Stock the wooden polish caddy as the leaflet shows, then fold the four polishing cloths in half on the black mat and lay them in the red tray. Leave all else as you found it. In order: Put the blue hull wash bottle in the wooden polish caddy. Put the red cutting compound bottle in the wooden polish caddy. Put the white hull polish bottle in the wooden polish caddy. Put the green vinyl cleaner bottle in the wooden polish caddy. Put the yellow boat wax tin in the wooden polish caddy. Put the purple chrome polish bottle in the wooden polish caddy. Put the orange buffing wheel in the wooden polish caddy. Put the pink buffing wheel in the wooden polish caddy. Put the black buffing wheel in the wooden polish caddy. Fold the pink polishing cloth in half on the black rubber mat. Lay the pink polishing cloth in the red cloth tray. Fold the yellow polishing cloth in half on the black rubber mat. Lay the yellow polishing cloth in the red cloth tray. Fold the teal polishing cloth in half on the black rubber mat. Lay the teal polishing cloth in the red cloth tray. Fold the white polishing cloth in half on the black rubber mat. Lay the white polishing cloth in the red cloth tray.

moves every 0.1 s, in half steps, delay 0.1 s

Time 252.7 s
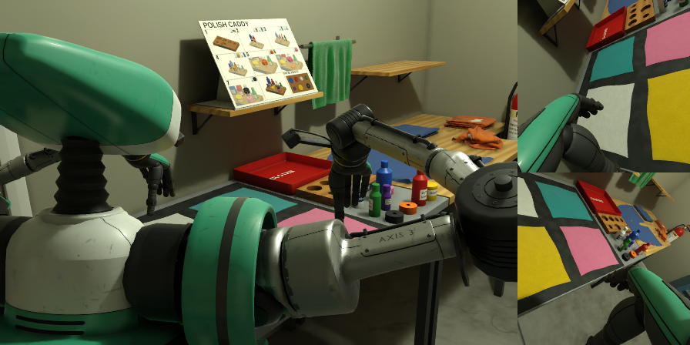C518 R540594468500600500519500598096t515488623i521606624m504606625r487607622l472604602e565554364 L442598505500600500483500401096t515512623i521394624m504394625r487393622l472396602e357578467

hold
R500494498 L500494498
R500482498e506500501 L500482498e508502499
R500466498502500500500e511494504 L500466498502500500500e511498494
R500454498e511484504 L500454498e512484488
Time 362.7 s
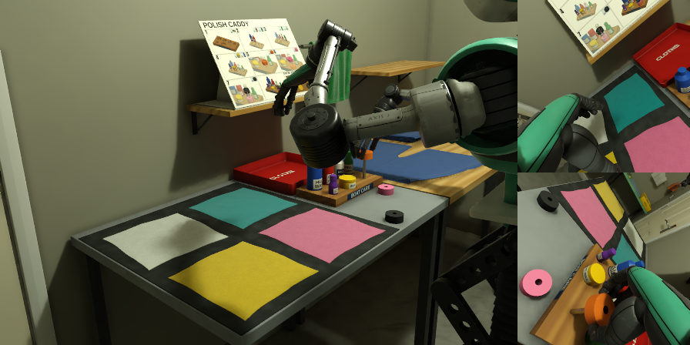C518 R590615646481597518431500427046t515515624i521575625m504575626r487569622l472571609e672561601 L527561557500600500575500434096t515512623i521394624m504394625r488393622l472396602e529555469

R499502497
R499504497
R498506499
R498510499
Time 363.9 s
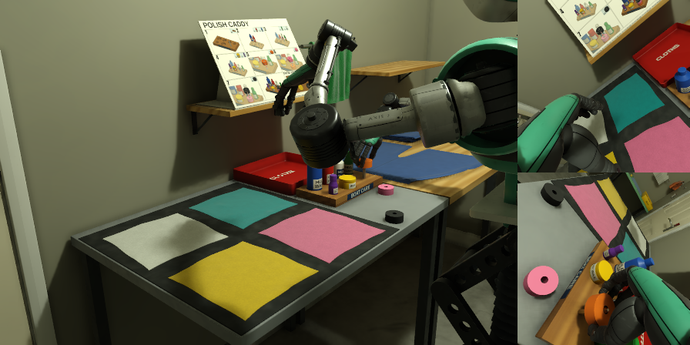C518 R590623646481597518431500427046t515515624i521575625m504575626r487569622l472571609e671564600 L527561557500600500575500434096t515512623i521394624m504394625r488393622l472396602e529555469

hold
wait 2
R500502500
R500506500t502513499
R500514500
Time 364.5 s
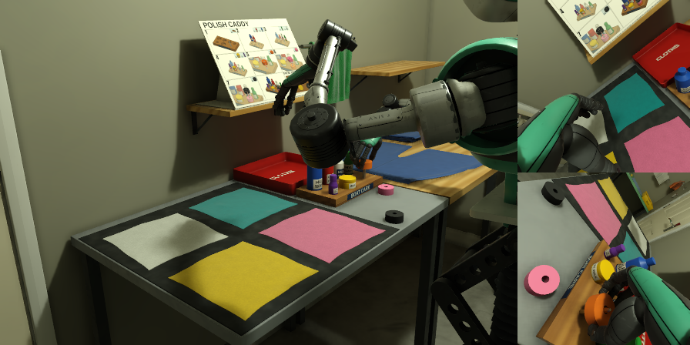C518 R590624646481597518431500427046t515515624i521575625m504575626r487569622l472571609e670565600 L527561557500600500575500434096t515512623i521394624m504394625r487393622l472396602e529555469

R500518500
R500518500
R500518500
R500518500
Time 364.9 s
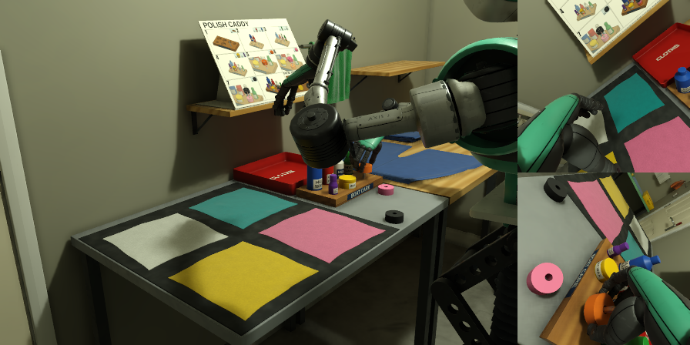C518 R590628646481597518431500427045t516515625i521575625m504575626r487569622l472571609e669566599 L527561557500600500575500434096t515512623i521394624m504394625r487393622l472396602e529555469

R500518500
R500518500t500513498
R501518498
R501514498
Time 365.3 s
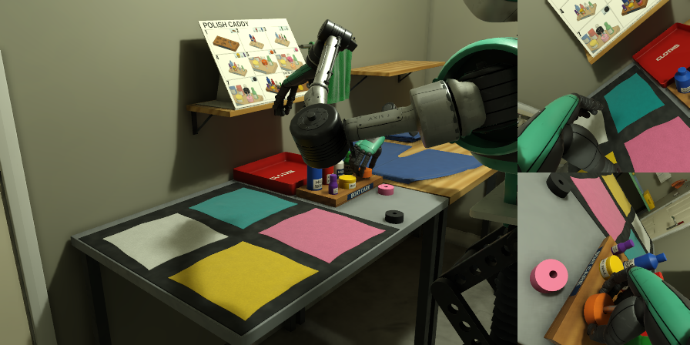C518 R590632646481597518431500427045t516515625i521575625m504575626r487569622l472571609e667568598 L527561557500600500575500434096t515512623i521394624m504394625r488393622l472396602e529555469

R500510500
hold
hold
hold
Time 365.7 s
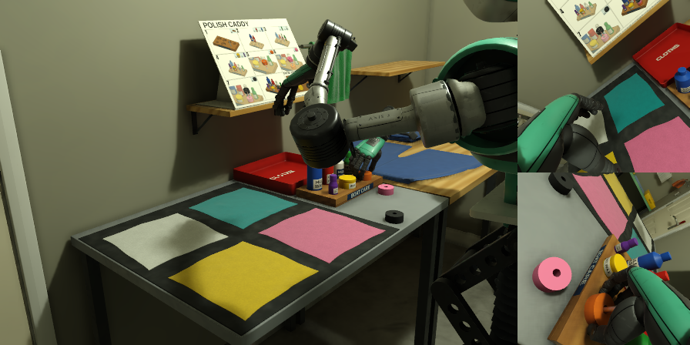C518 R590634646481597518431500427045t516515624i521575625m504575626r487569622l472571609e667568598 L527561557500600500575500434096t515512623i521394624m504394625r488393622l472396602e529555469

Rt500506499i500496499m500498499
Rt501500500i500499500m500499500
Rt500499500i500501500m500501500r500501500l500501500
Rt500499500i500502500m500502500r500502500l500502500
Rt500499500i500503500m500503500r500503500l500503500
Rt500498500i500503500m500503500r500504500l500504500
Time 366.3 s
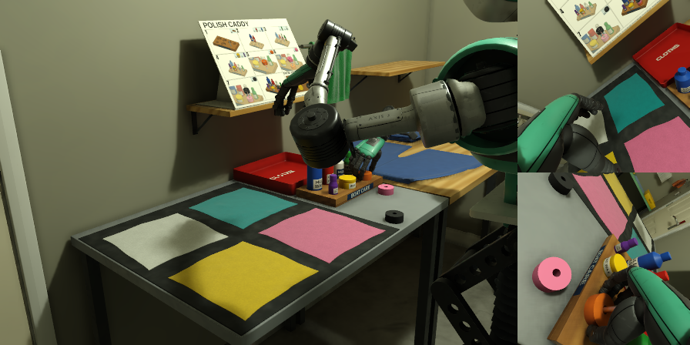C518 R590634646481597518431500427049t516513624i521577625m504577626r487570622l472572609e667568598 L527561557500600500575500434096t515512623i521394624m504394625r487393622l472396602e529555469

Rt499493500i500508500m500509500r500511500l500513500
Ri500508500m500509500r500516500l501513501
Rr500512500
Rt499499500i500503500r500507499
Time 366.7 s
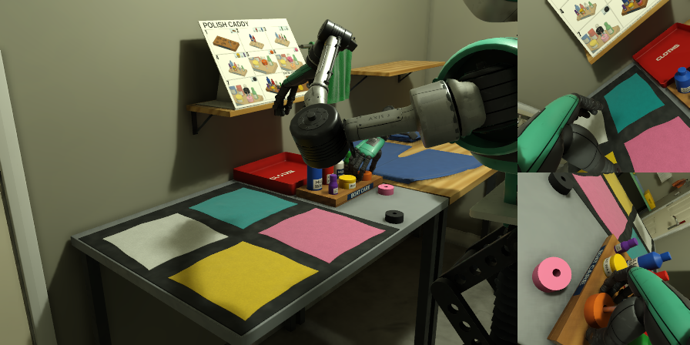C518 R590634646481597518431500427064t516507625i521585625m504586626r487583622l472586610e667568598 L527561557500600500575500434096t515512623i521394624m504394625r488393622l472396602e529555469

Rl500503499
hold
Rr500501500
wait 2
R500496500
R501490498t500499500i500501500m500501500r500501500l500503499e505490508
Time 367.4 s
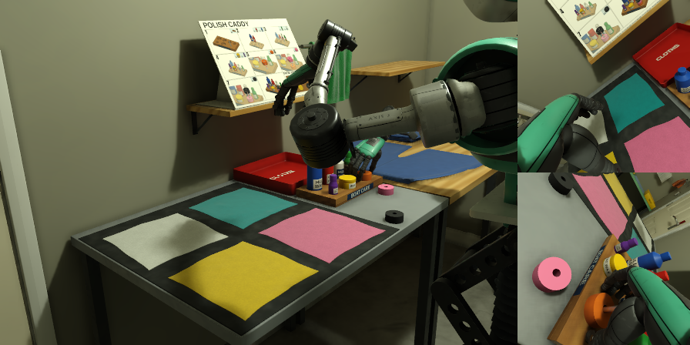C518 R590633646481597518431500427066t515506625i521587625m504587626r487588621l473588610e667568598 L527561557500600500575500434096t515512623i521394624m504394625r488393622l472396602e529555469

R503482499
R503476499t500498500i500502500m500502500r500502500l500503499
R504470498i500502500
R507468497t500498500i500502500m500502500r500502500l499502499
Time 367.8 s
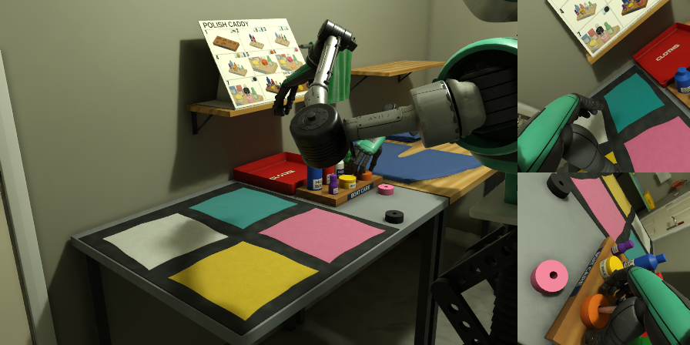C518 R590630646481597518431500427068t515505625i521588625m504588626r487589621l473590609e669566599 L527561557500600500575500434096t515512623i521394624m504394625r488393622l472396602e529555469

R512470488
R517474480
R525478470
R530484465
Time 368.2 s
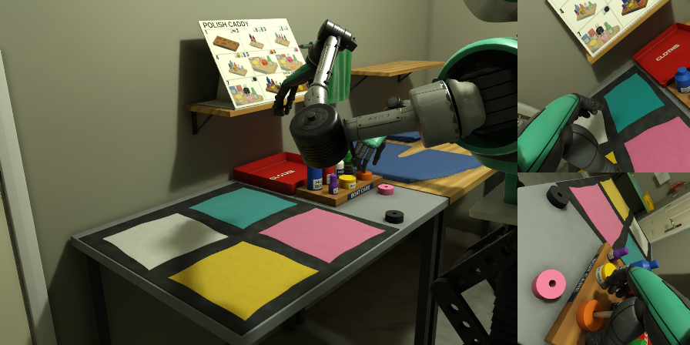C518 R594623642481597518431500427071t515504625i521590625m504590626r487590621l473588609e678564600 L527561557500600500575500434096t515512623i521394624m504394625r488393622l472396602e529555469

R535492460
R535500460t500499500i500501500m500501500r500501500l499505498
R533510464497498501500
R528520468t500498500i500502500m500502500r500501500
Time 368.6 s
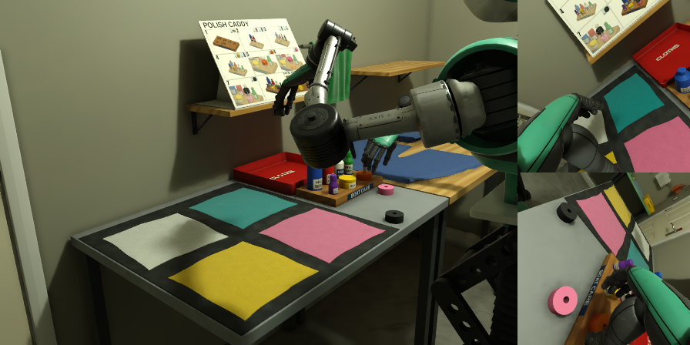C518 R601623634481597518432500427072t515503625i521590625m504590626r487591621l473589609e690562598 L527561557500600500575500434096t515512623i521394624m504394625r487393622l472396602e529555469

R524528475
R520532482500500500500
R512530488
R507526492
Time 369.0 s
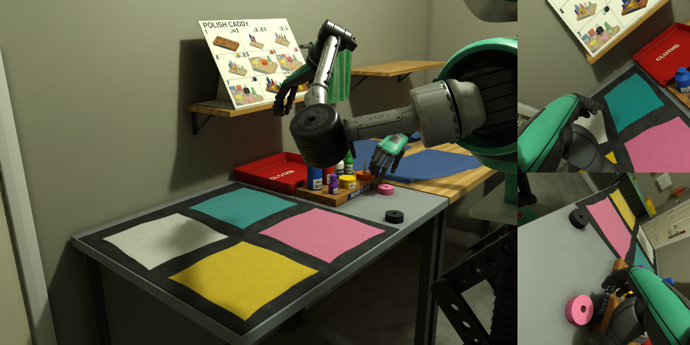C518 R605629629481597517432500427075t515502625i521592625m504592626r487591621l473589609e695562596 L527561557500600500575500434096t515512623i521394624m504394625r487393622l472396602e529555469

R502520497
R500512500
hold
hold
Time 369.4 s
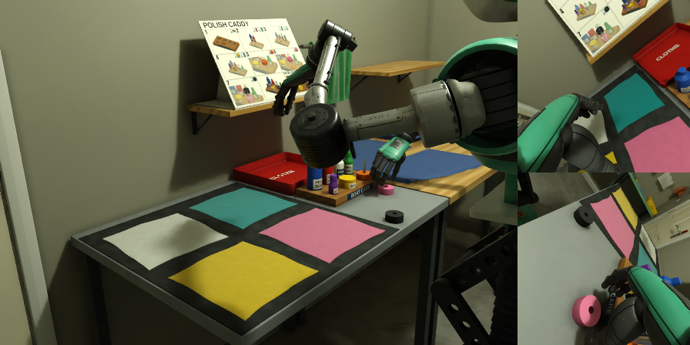C518 R605632629481597517432500427075t515502625i521592625m504592626r487591621l473589609e695563596 L527561557500600500575500434096t515512623i521394624m504394625r487393622l472396602e529555469

hold
R500504500
R500508500t500501500i500499500m500499500
R501514498t500504500i500498500
R501518498t500501500m500498500r500499500l500503499
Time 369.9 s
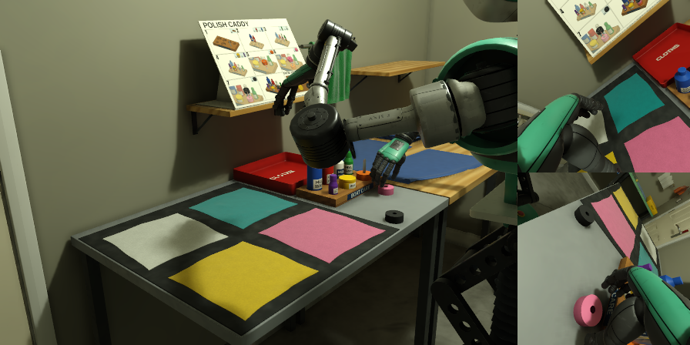C518 R605633629481597517432500427074t515502625i521591625m504592626r487591621l473589609e694564596 L527561557500600500575500434096t515512623i521394624m504394625r487393622l472396602e529555469

R501522498t500503500i500498500
R500522500t500507500i500495500m500497499r500498500l500501500e496502500
R498522499t500501500i500499500m500499500
R498518499m500499500
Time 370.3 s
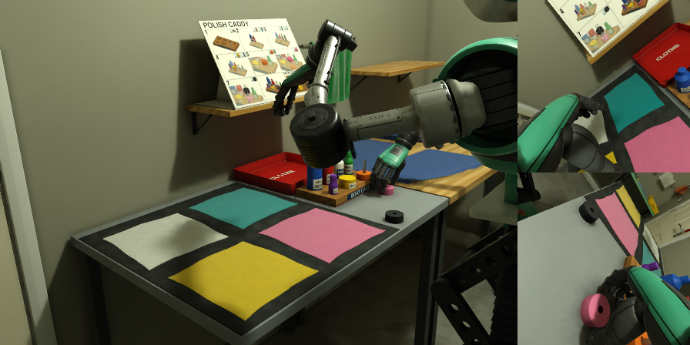C518 R605639629481597517432500427065t515508625i521587625m504589625r487590621l473591609e693565596 L527561557500600500575500434096t515512623i521394624m504394625r488393622l472396602e529555469

R498516499
R500510500
hold
hold
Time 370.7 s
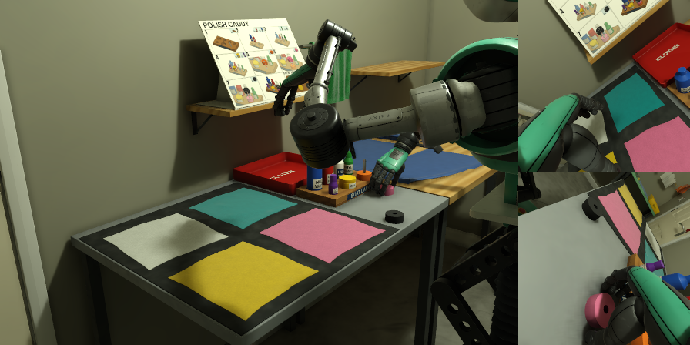C518 R605641629481597517432500427068t515506625i521588625m504589625r487590621l473591609e692566596 L527561557500600500575500434096t515512623i521394624m504394625r488393622l472396602e529555469

hold
Rt500504500i500495500m500495500r500495500l500495501
hold
Ri500495500m500495500r500495500l500495500
Rt500504500i500495500m500495500r500495500l500497500
Rt500504500i500495500m500495500r500495500l500497500
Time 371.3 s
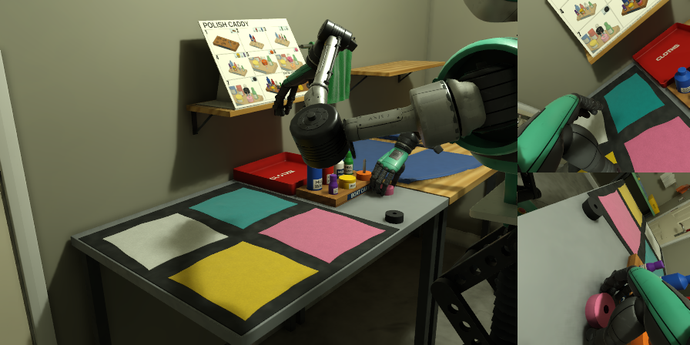C518 R605641629481597517432500427060t515509625i521584625m504584625r487585621l473585610e692566595 L527561557500600500575500434096t515512623i521394624m504394625r488393622l472396602e529555469

Ri500495500m500495500r500495500l500496500
Rt500504500i500495500m500495500r500495500
Rt500504500i500495500m500495500r500495500l500497500
Rt500504500i500495500m500495500r500495500l500497500
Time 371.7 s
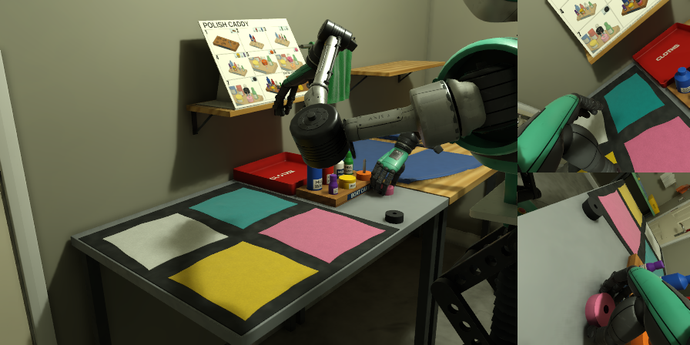C518 R605641629481597517432500427050t515513625i521578625m504578625r487579621l473580609e692566595 L527561557500600500575500434096t515512623i521394624m504394625r487393622l472396602e529555469

Rt500499500i500495500m500499500r500495500l500497500
Rt500504500i500499500r500495500l500494500
Rt501509499i500498499m500499499
Rt501514498i500496499m500497499
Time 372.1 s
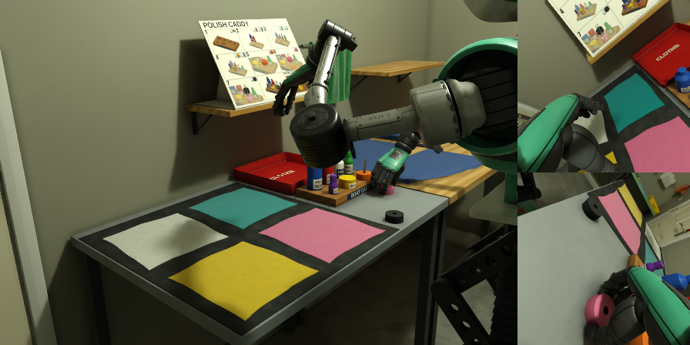C518 R605641629481597517432500427047t515513625i521575626m504576626r487572621l473575610e692566595 L527561557500600500575500434096t515512623i521394624m504394625r488393622l472396602e529555469

Rt501512498
Rt500511498i499492499m500494499r500498500l500498500
hold
hold
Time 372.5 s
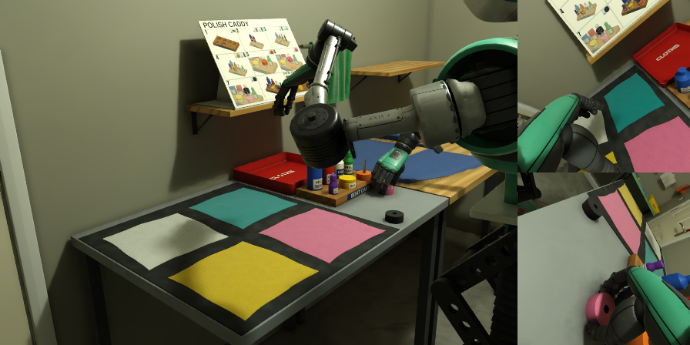C518 R605641629481597517432500427045t515515624i521575625m504576625r487569621l473572610e692566595 L527561557500600500575500434096t515512623i521394624m504394625r488393622l472396602e529555469

R500494500t501512499i500493499
R500488500
R501476498
R501466498
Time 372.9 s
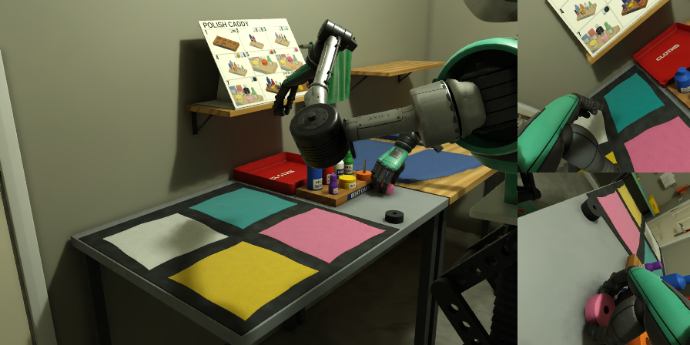C518 R605639629481597517432500427045t515515624i521575625m504575625r487569621l473572610e693565596 L527561557500600500575500434096t515512623i521394624m504394625r488393622l472396602e529555469

R501456498
R501452498
R501448498
R500448500
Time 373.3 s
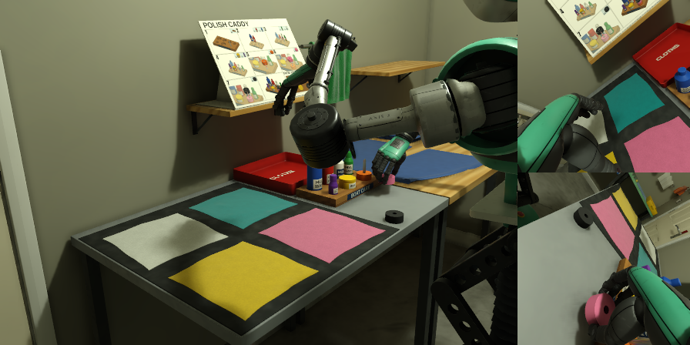C518 R605629628481597518432500427045t515515624i521575625m504575625r487569621l473572610e696561596 L527561557500600500575500434096t515512623i521394624m504394625r487393622l472396602e529555469

R498448503
R495450504
R489452510
R486454512
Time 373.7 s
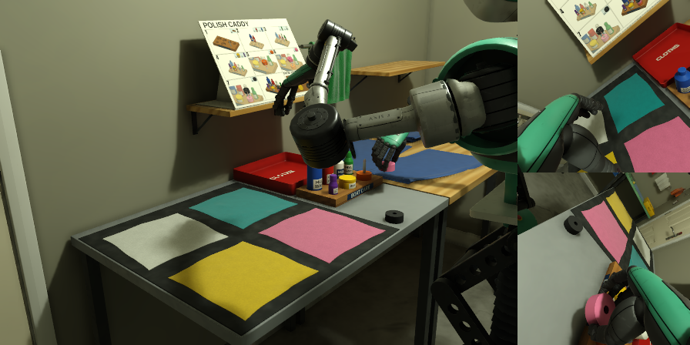C518 R604618630481597517432500427045t515515624i521575625m504575625r487569621l473572610e696558597 L527561557500600500575500434096t515512623i521394624m504394625r488393622l472396602e529555469

R482460519
R477470526
R473480530
R471488534e453502512
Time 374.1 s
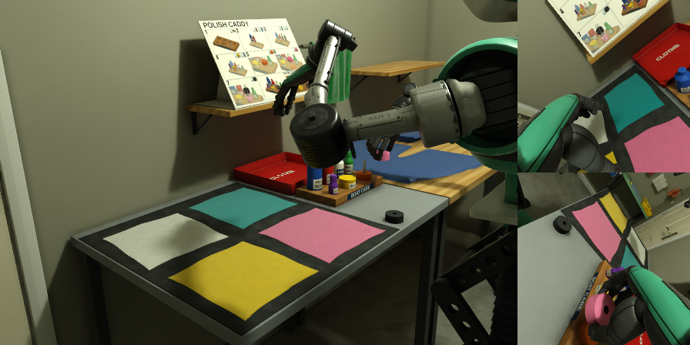C518 R600612634481597517432499427045t515515624i521575625m504575625r487569621l473572610e692559598 L527561557500600500575500434096t515512623i521394624m504394625r487393622l472396602e529555469

R469494537
R468496539
R471502534
R475504530
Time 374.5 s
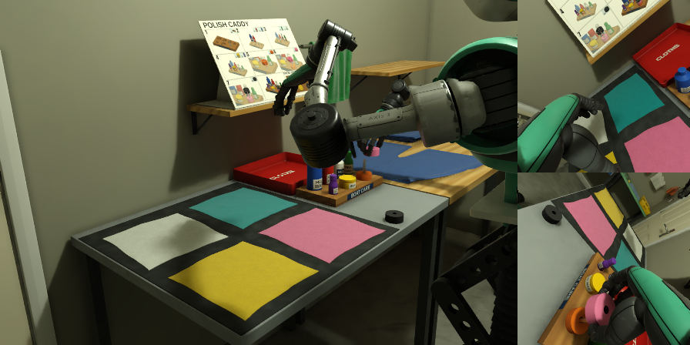C518 R593611643481597517432499427045t515515624i521575625m504575625r487569621l473572610e678560601 L527561557500600500575500434096t515512623i521394624m504394625r488393622l472396602e529555468

R482508522
R487512513
R494514506
R499512502
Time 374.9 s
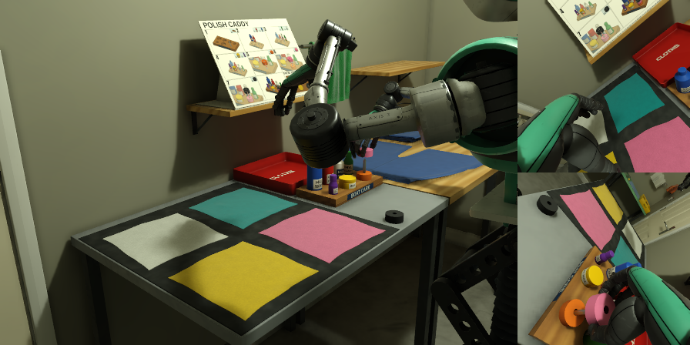C518 R590613646481597517432499427045t515515624i521575625m504575625r487569621l473572610e673561601 L527561557500600500575500434096t515512623i521394624m504394625r488393622l472396602e529555468

R500510500
R500506500
hold
R500500500t500512498
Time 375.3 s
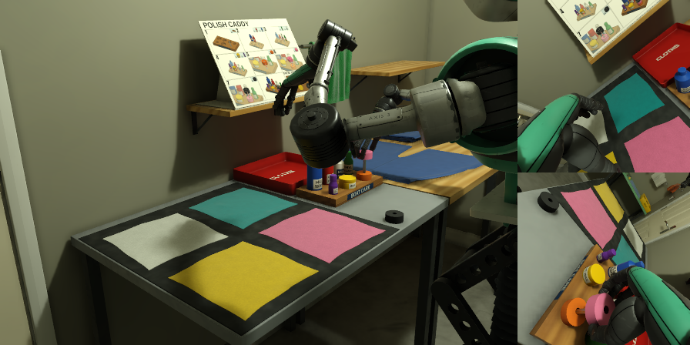C518 R590615646481597517432500427045t515515624i521575625m504575625r487569621l473572610e672561601 L527561557500600500575500434096t515512623i521394624m504394625r488393622l472396602e529555468

hold
hold
R501500498
R501502498
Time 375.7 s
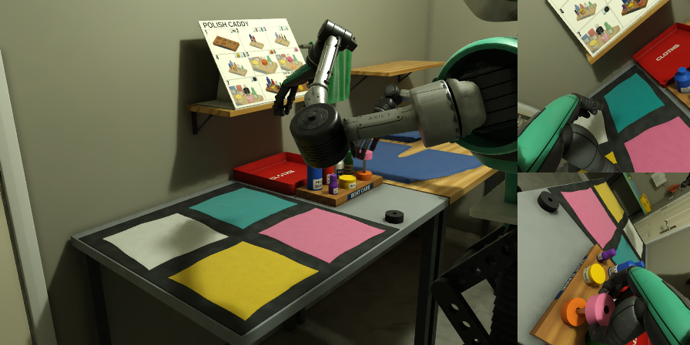C518 R590615646481597517432500427045t515515624i521575625m504575625r487569621l473572610e672561601 L527561557500600500575500434096t515512623i521394624m504394625r487393622l472396602e529555468

R501504498
R500506500
R498508499
R500510500
